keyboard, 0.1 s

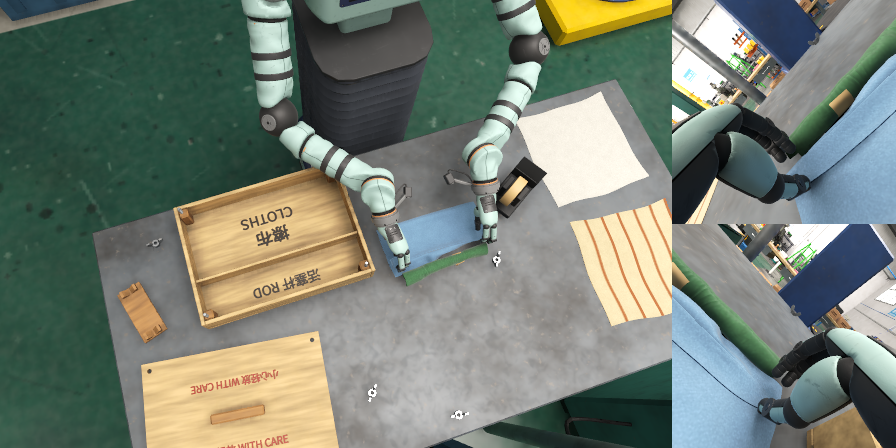R 168 1215 305, 11 95 -29, 32 -31 -89, 24, tips 13 21 104, 18 57 105, 3 58 105. L 377 1215 373, 8 95 -31, -23 32 92, 25, tips 12 -20 105, 18 -58 105, 4 -58 105. Base. Camera 2091, 1 95 31, 100 -1 0

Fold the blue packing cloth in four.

R> d1 r2 w4 i1 L> a3 r2 w2 i2 j1
